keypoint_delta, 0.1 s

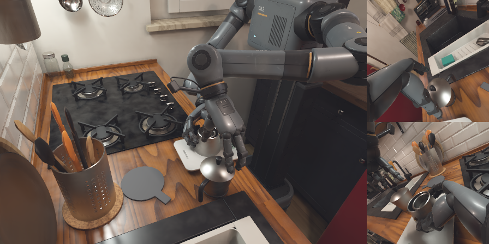R 84 491 596, 38 40 -83, -91 -1 -42, 71, tips 17 3 124, 27 88 125, 6 91 124, -14 43 56. L 96 398 432, 0 100 0, -53 0 85, 96, tips 17 13 122, 29 -104 124, 6 -107 125, -13 -40 67. Camera 536, 1 58 81, 100 -2 0

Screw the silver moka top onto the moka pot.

R500500500487501494513501506t502534497i499484499m500483498r500500500 L501514499501499500500499500t500500500i500498500m500501500r500500500
